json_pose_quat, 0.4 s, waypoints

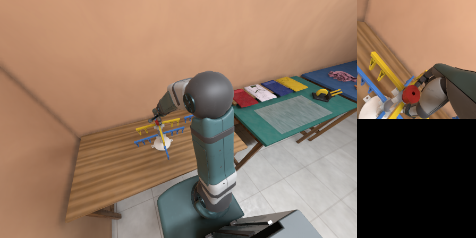R 555 91 284, 0 0 -100, 99 15 0, 30, tips 16 16 124, 15 78 125, 6 44 75. Base. Head -20 48. Camera 15 146 881, 63 -23 -74, -34 -94 0
{"arm": {"position": [0.555, 0.091, 0.284], "rotation": [0.000, -0.651, -0.759, 0.002], "gripper": 0.030, "thumb": [0.016, 0.016, 0.124], "index": [0.015, 0.078, 0.125], "middle": [0.006, 0.044, 0.075]}, "base": [0.000, 0.000, 0.000], "head": [-0.351, 0.830]}

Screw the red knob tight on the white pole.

{"arm": {"position": [0.555, 0.092, 0.283], "rotation": [-0.065, -0.535, -0.839, 0.070]}, "base": [0.000, 0.000, -0.001], "head": [-0.348, 0.830]}
